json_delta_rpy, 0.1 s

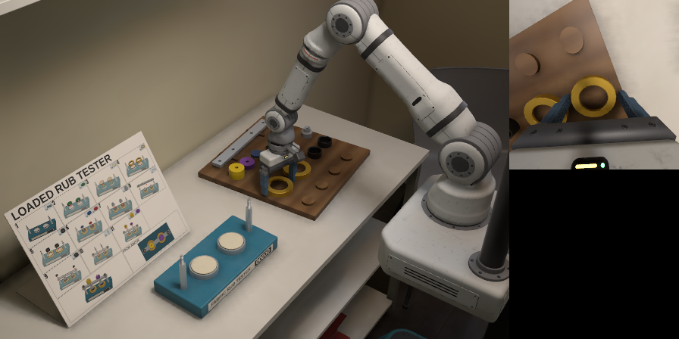R 564 10 36, 0 0 -100, 25 97 0, 92. Base. Camera -286 1307 1203, 47 -66 -58, -81 -59 1

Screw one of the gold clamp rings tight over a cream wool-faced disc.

{"arm": {"grip": 0.66}}
